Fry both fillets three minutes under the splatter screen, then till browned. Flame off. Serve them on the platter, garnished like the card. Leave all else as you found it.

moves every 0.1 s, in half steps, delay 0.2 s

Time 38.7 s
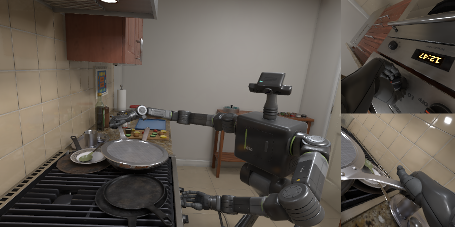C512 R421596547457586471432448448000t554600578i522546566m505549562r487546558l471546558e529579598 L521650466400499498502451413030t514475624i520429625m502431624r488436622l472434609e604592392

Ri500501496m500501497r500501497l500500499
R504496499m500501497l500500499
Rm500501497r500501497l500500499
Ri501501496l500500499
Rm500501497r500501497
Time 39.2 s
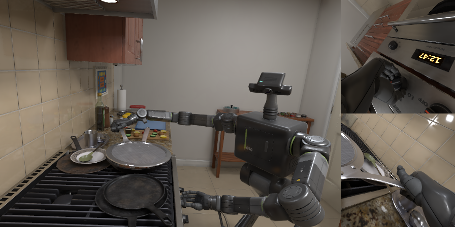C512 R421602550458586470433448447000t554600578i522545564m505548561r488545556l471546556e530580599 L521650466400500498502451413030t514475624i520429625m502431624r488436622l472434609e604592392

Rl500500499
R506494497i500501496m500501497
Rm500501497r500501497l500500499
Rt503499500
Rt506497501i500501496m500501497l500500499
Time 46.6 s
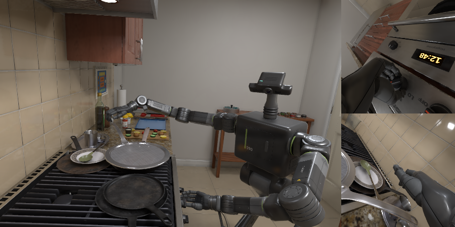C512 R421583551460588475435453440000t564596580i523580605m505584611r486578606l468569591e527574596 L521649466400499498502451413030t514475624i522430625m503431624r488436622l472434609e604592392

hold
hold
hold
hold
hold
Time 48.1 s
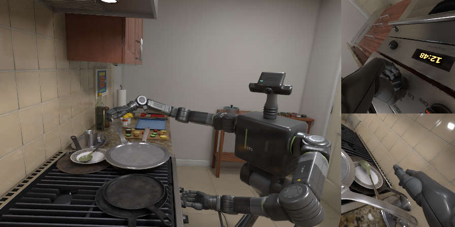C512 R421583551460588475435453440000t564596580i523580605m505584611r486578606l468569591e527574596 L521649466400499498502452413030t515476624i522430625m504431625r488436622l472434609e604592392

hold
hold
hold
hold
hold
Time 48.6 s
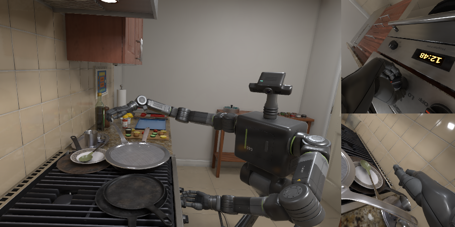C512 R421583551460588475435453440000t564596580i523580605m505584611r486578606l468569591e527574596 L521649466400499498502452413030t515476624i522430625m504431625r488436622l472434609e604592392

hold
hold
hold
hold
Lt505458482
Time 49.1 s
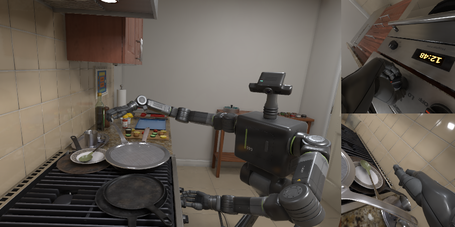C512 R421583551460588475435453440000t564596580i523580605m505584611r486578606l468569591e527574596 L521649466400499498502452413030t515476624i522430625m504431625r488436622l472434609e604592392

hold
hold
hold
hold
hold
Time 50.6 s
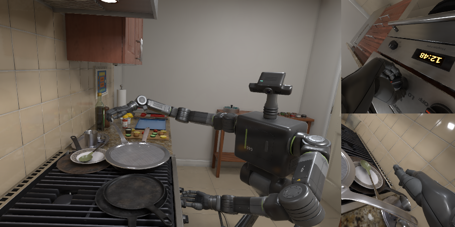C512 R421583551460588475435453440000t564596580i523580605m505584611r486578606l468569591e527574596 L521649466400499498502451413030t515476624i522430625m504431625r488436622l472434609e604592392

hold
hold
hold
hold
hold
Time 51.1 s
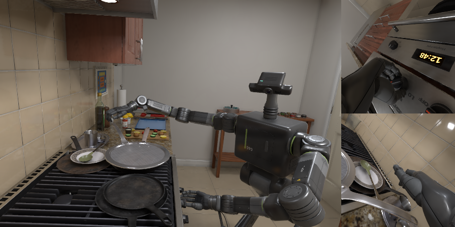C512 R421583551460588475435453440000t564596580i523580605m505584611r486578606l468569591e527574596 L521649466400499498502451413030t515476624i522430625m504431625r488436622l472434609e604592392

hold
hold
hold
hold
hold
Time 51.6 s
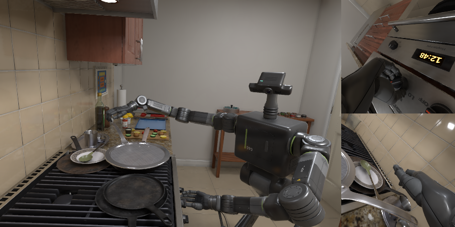C512 R421583551460588475435453440000t564596580i523580605m505584611r486578606l468569591e527574596 L521649466400499498502451413030t515476624i522430625m504431625r488436622l472434609e604592392

hold
hold
hold
hold
hold
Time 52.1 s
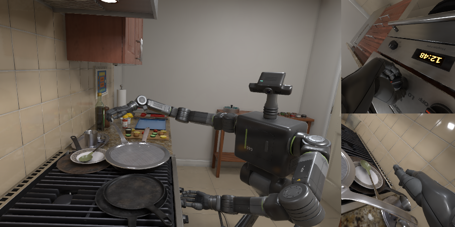C512 R421583551460588475435453440000t564596580i523580605m505584611r486578606l468569591e527574596 L521649466400499498502451413030t515476624i522430625m504431625r488436622l472434609e604592392

hold
hold
hold
hold
hold
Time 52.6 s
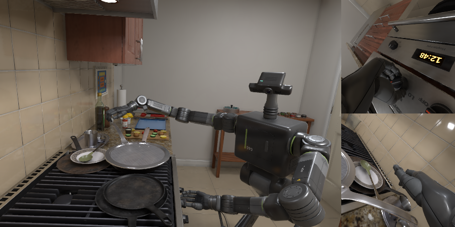C512 R421583551460588475435453440000t564596580i523580605m505584611r486578606l468569591e527574596 L521649466400499498502451413030t515476624i522430625m504431625r488436622l472434609e604592392

hold
hold
hold
hold
hold
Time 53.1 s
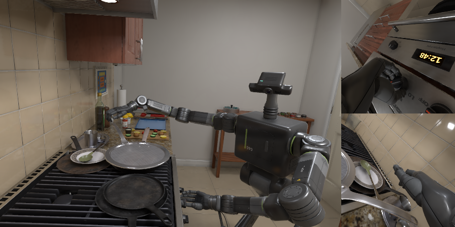C512 R421583551460588475435453440000t564596580i523580605m505584611r486578606l468569591e527574596 L521649466400499498502451413030t515476624i522430625m504431625r488436622l472434609e604592392

hold
hold
hold
hold
hold
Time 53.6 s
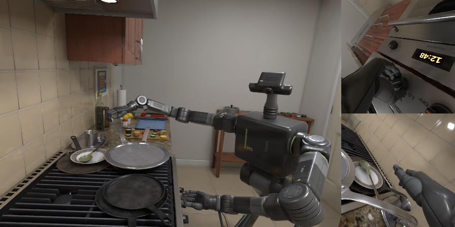C512 R421583551460588475435453440000t564596580i523580605m505584611r486578606l468569591e527574596 L521649466400499498502451413030t515476624i522430625m504431625r488436622l472434609e604592392

hold
hold
hold
hold
hold
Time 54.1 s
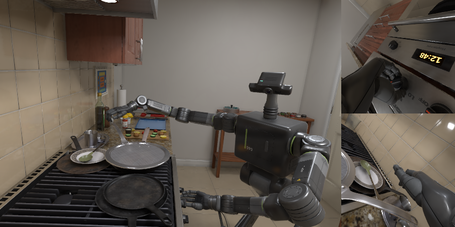C512 R421583551460588475435453440000t564596580i523580605m505584611r486578606l468569591e527574596 L521649466400499498502451413030t515476624i522430625m504431625r488436622l472434609e604592392

hold
hold
hold
hold
hold
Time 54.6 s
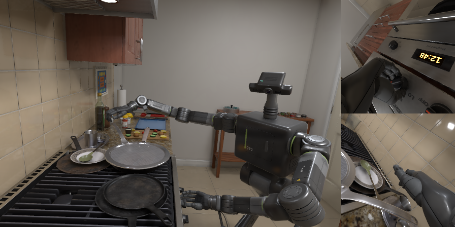C512 R421583551460588475435453440000t564596580i523580605m505584611r486578606l468569591e527574596 L521649466400499498502451413030t515476624i522430625m504431625r488436622l472434609e604592392

hold
hold
hold
hold
hold
hold
hold
hold
hold
hold
Lt505457481i498527490
hold
hold
hold
hold
hold
hold
hold
hold
hold
hold
hold
hold
hold
hold
hold
hold
hold
hold
hold
hold
hold
hold
hold
hold
hold
hold
hold
hold
hold
hold
hold
hold
hold
hold
hold
hold
hold
hold
hold
hold
hold
hold
hold
hold
hold
hold
hold
hold
hold
hold
hold
hold
hold
hold
Lt504458481
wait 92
Lt503458481m501513495
hold
hold
hold
hold
hold
hold
hold
hold
hold
hold
hold
hold
hold
hold
hold
hold
hold
hold
hold
hold
hold
hold
hold
hold
hold
hold
hold
hold
hold
hold
hold
hold
hold
hold
hold
hold
hold
hold
hold
hold
hold
L498498502516500500500
L499498504530500499500
L499498504538500500500e550572494
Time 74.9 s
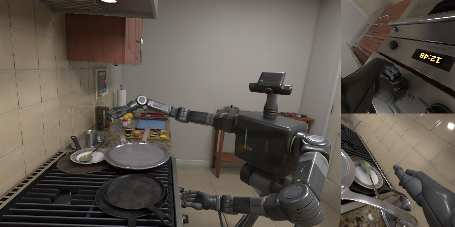C512 R421583551460588475435453440000t564596580i523580605m505584611r486578606l468569591e527574596 L521649466400499498502451413030t515476624i521430625m504431625r488436622l472434609e604592392

L499498504541500502500t507458481
L499498504543500501500e544566507
L498496502541500502500t511457481i498525491
L498496502541500502500
L498498502543500501500t513457481
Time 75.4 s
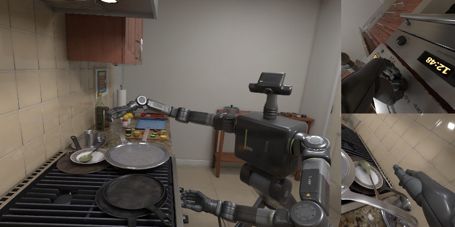C512 R421583551460588475435453440000t564596580i523580605m505584611r486578606l468569591e527574596 L521650466400501497502479402030t509475624i522431625m505430625r488436622l472434609e616607391

L499496504545500501500
L499496504543500501500
L499498504543500501500
L498498502543500501500
L498498502543500501500t513457481
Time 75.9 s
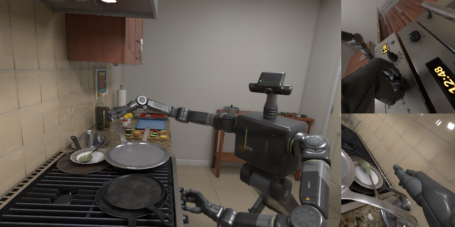C512 R421583551460588475435453440000t564596580i523580605m505584611r486578606l468569591e527574596 L521650466400501498502512401030t510476624i521431625m505430625r488436622l472434609e617612394

L498498502543500501500
L498498502543500501500
L498498502543500501500
L498498502539500502500
L498498502535500501500t513457480m500514495
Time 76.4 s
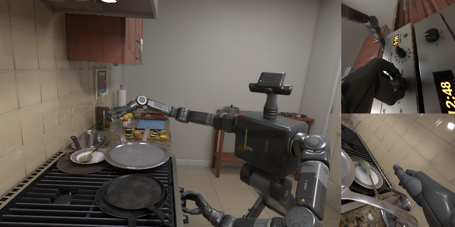C512 R421583551460588475435453440000t564596580i523580605m505584611r486578606l468569591e527574596 L521650466400501498502545411030t511476624i521431625m505430625r488436622l472434609e616616398

L500498500522500501500
hold
hold
hold
L502498500500500500500
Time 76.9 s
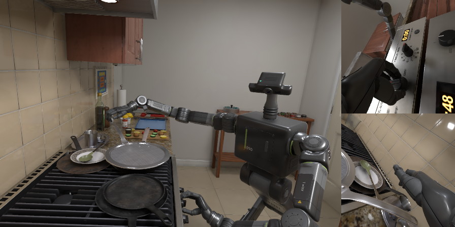C512 R421583551460588475435453440000t564596580i523580605m505584611r486578606l468569591e527574596 L521650466400500498502564423030t514476624i520430625m504430625r488436622l472434609e616620401

hold
hold
hold
L502498500500500500500
hold
hold
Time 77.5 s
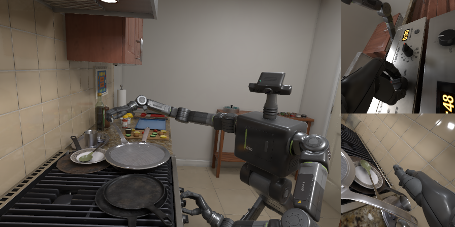C512 R421583551460588475435453440000t564596580i523580605m505584611r486578606l468569591e527574596 L521650466400500498502563422030t515476624i520430625m504431625r488436622l472434609e616620401

hold
Lt508459482i500525491m500513496
Lt504479494i500513497m500506498
Lt500501500i499500500m501500500
Li499499500m501499500r500499500l500499500
Lt500501500i499499500m500498500r500498500l500498500
Lt501501500i500498500m500498500r500497500l500497500
Lt501502500i500497500m500497500r500496500l500496500
Lt500510500i501491500m500491500r500488500l500488500
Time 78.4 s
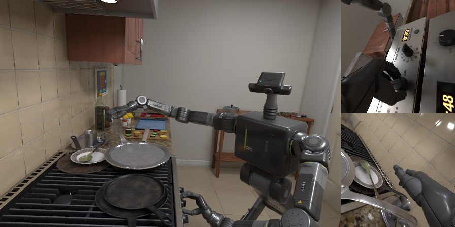C512 R421583551460588475435453440000t564596580i523580605m505584611r486578606l468569591e527574596 L521650466400501498502563422036t515479624i520427625m504428625r488434622l472433609e616620401

Lt500510500i501490500m500489500r500488500l500485500
Lt499507500i501494500m500493500r500489500
Li500499500m500499500
Lm500501500
Lt500499500i500501500
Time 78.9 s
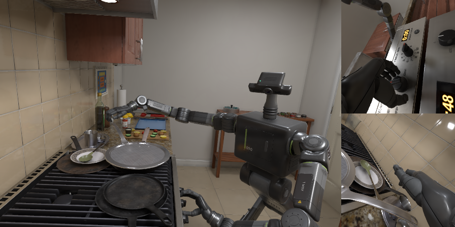C512 R421583551460588475435453440000t564596580i523580605m505584611r486578606l468569591e527574596 L521650466400501498502563422056t515488624i521417626m504418625r487420622l472417609e616620401

Lt500499500
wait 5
L516498501504500499500
L539500502
L553500504510498500500
L553500502516498501500
L539498502527500502500
L526500500533500503500
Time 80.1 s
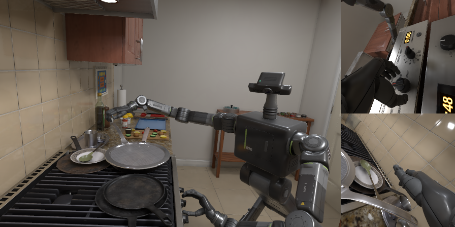C512 R421583551460588475435453440000t564596580i523580605m505584611r486578606l468569591e527574596 L527650466400501498502566424054t515488624i521418626m504419625r487418622l472416609e620621399

L518498501537500502500
L518498501539500502500
L518498499539500502500
L518498499539500502500
L518498501539500502500
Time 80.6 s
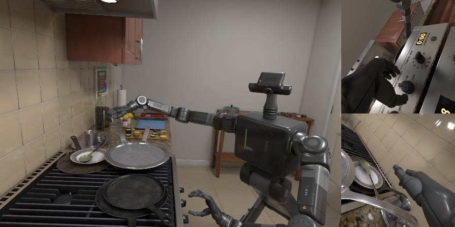C512 R421583551460588475435453440000t564596580i523580605m505584611r486578606l468569591e527574596 L533650467400501498502583445054t515488624i521418626m504419625r487418622l472416609e624627402

L518498501539500502500
L516498500533500501500
L512498498524500500500
L508498499514500500500
hold
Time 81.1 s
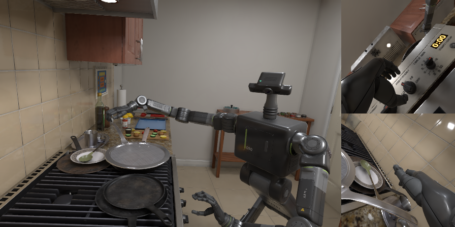C512 R421583551460588475435453440000t564596580i523580605m505584611r486578606l468569591e527574596 L537650467400500498501597474054t515488624i521418626m504419625r487418622l472416609e626632408

hold
hold
hold
hold
hold
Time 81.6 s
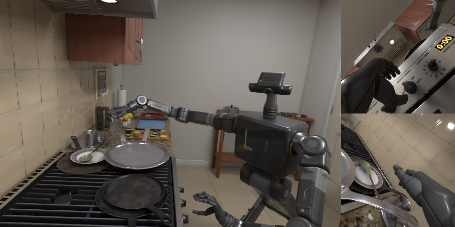C512 R421583551460588475435453440000t564596580i523580605m505584611r486578606l468569591e527574596 L538650467400501498501598480054t515488624i521418626m504419625r487418622l472416609e627633409

hold
hold
hold
hold
hold
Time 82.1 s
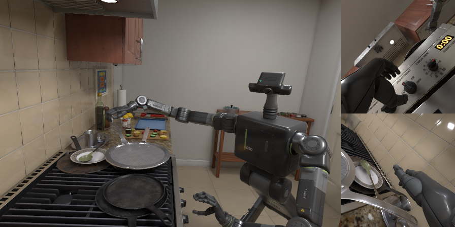C512 R421583551460588475435453440000t564596580i523580605m505584611r486578606l468569591e527574596 L538650467400501498501598480054t515488624i521418626m504419625r487418622l472416609e627633409

hold
hold
hold
hold
hold
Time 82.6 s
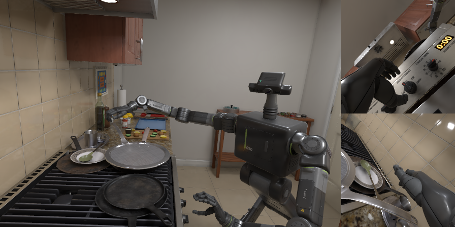C512 R421583551460588475435453440000t564596580i523580605m505584611r486578606l468569591e527574596 L538650467400501498501598480054t515488624i521418626m504419625r487418622l472416609e627633409

hold
hold
hold
hold
hold
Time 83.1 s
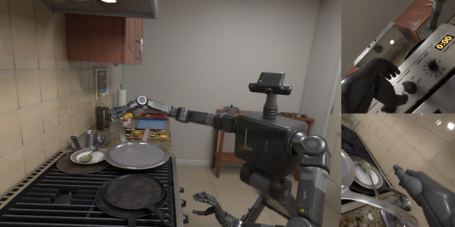C512 R421583551460588475435453440000t564596580i523580605m505584611r486578606l468569591e527574596 L538650467400501498501598480054t515488624i521418626m504419625r487418622l472416609e627633409

hold
hold
hold
hold
hold
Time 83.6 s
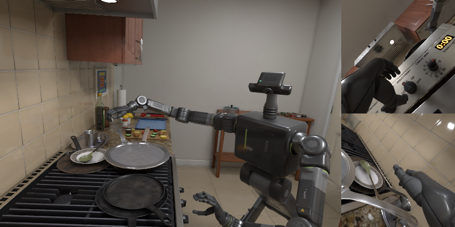C512 R421583551460588475435453440000t564596580i523580605m505584611r486578606l468569591e527574596 L538650467400501498501598480054t515488624i521418626m504419625r487418622l472416609e627633409

hold
hold
hold
hold
hold
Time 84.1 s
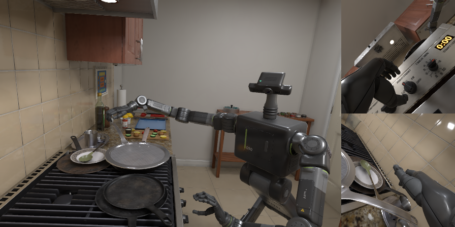C512 R421583551460588475435453440000t564596580i523580605m505584611r486578606l468569591e527574596 L538650467400501498501598480054t515488624i521418626m504419625r487418622l472416609e627633409

hold
hold
hold
hold
hold
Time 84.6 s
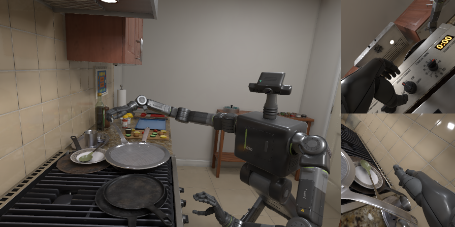C512 R421583551460588475435453440000t564596580i523580605m505584611r486578606l468569591e527574596 L538650467400501498501598480054t515488624i521418626m504419625r487418622l472416609e627633409

hold
hold
hold
hold
hold
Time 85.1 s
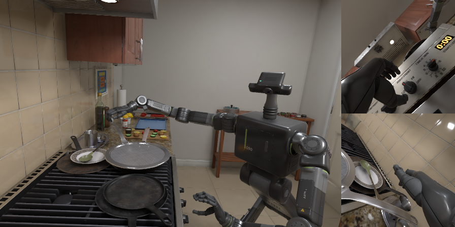C512 R421583551460588475435453440000t564596580i523580605m505584611r486578606l468569591e527574596 L538650467400501498501598480054t515488624i521418626m504419625r487418622l472416609e627633409

hold
hold
hold
hold
hold
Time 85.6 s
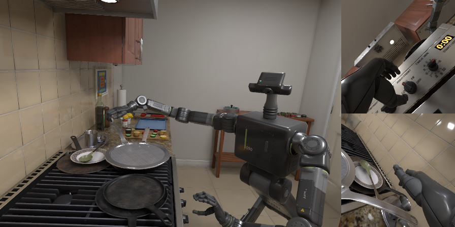C512 R421583551460588475435453440000t564596580i523580605m505584611r486578606l468569591e527574596 L538650467400501498501598480054t515488624i521418626m504419625r487418622l472416609e627633409

hold
hold
hold
hold
hold
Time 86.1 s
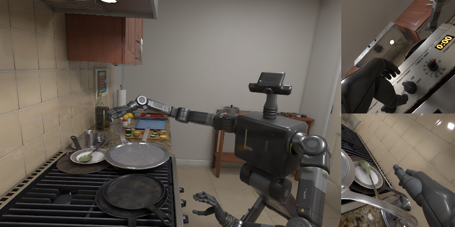C512 R421583551460588475435453440000t564596580i523580605m505584611r486578606l468569591e527574596 L538650467400501498501598480054t515488624i521418626m504419625r487418622l472416609e627633409

hold
hold
hold
hold
hold
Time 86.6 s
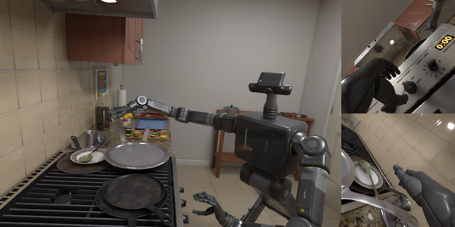C512 R421583551460588475435453440000t564596580i523580605m505584611r486578606l468569591e527574596 L538650467400501498501598480054t515488624i521418626m504419625r487418622l472416609e627633409

hold
hold
hold
hold
hold
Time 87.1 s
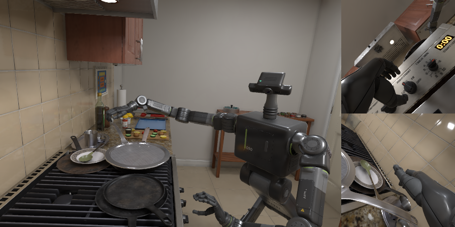C512 R421583551460588475435453440000t564596580i523580605m505584611r486578606l468569591e527574596 L538650467400501498501598480054t515488624i521418626m504419625r487418622l472416609e627633409

hold
hold
hold
hold
hold
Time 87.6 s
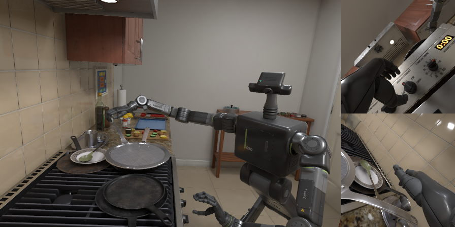C512 R421583551460588475435453440000t564596580i523580605m505584611r486578606l468569591e527574596 L538650467400501498501598480054t515488624i521418626m504419625r487418622l472416609e627633409

hold
hold
hold
hold
hold
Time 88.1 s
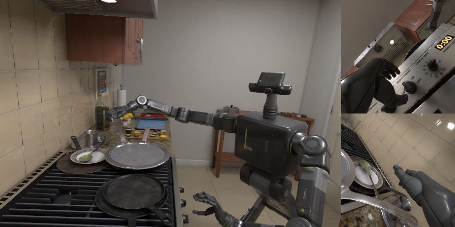C512 R421583551460588475435453440000t564596580i523580605m505584611r486578606l468569591e527574596 L538650467400501498501598480054t515488624i521418626m504419625r487418622l472416609e627633409

hold
hold
hold
hold
hold
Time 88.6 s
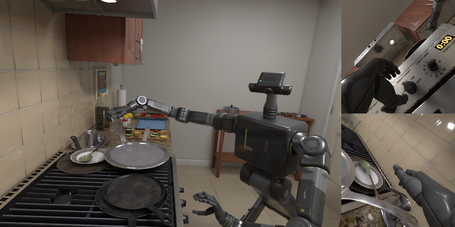C512 R421583551460588475435453440000t564596580i523580605m505584611r486578606l468569591e527574596 L538650467400501498501598480054t515488624i521418626m504419625r487418622l472416609e627633409

hold
hold
hold
hold
hold
